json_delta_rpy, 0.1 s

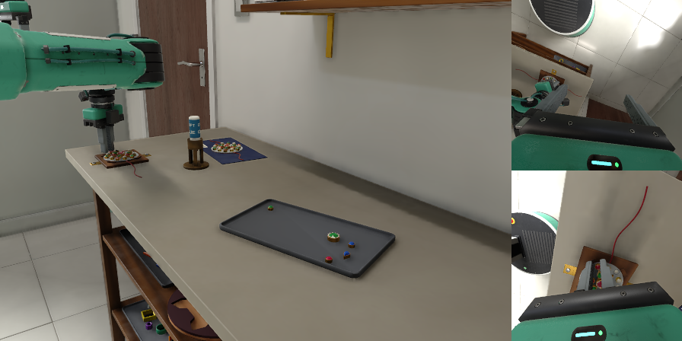R 559 204 831, 0 -1 -100, 96 27 0, 14. L 427 391 1111, 0 0 -100, 0 100 0, 110. Base. Camera -57 -948 1174, 70 64 -32, 67 -74 0

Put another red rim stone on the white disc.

{"right": {"position": {"x": -1.6, "y": -18.8, "z": 5.7}, "rotation": {"roll": 0.1, "pitch": -0.1, "yaw": 1.0}}, "left": {"position": {"x": -0.1, "y": 0.6, "z": -0.2}}}
